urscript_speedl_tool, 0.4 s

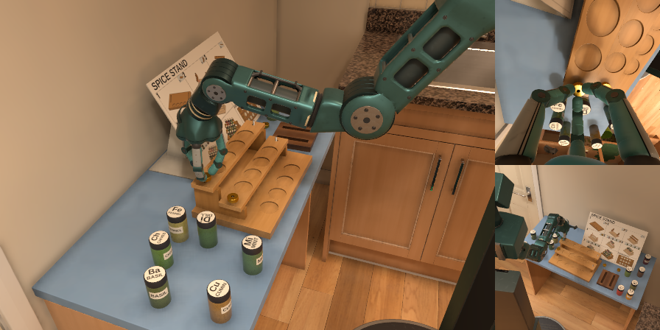R -112 548 766, 0 100 0, 81 0 -59, 14, tips 0 -13 154, 15 8 154, -14 8 153. Base. Camera 680, -2 57 82, 100 3 0

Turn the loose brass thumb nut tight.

speedl(in_tool([0.000, 0.001, 0.008, 0.00, 0.00, 1.72]), a=5)
rq_move(231)
set_thumb([0.000, 0.000, 0.000])
set_index([0.000, 0.000, 0.000])
set_middle([0.000, 0.000, 0.000])
set_base([0.000, 0.000, 0.000])
